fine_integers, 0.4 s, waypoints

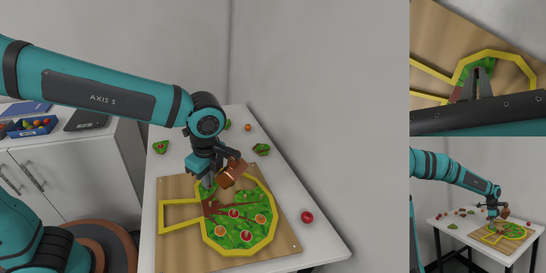R 529 -231 30, 0 0 -100, 98 20 0, 7. Base. Camera 299 -536 483, 48 64 -60, 78 -62 -4
52886,-23129,3033,19886,24271,-25,666,0,0,0

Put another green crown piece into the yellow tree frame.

52863,-23114,3004,19894,24280,-32,2166,7,12,-2
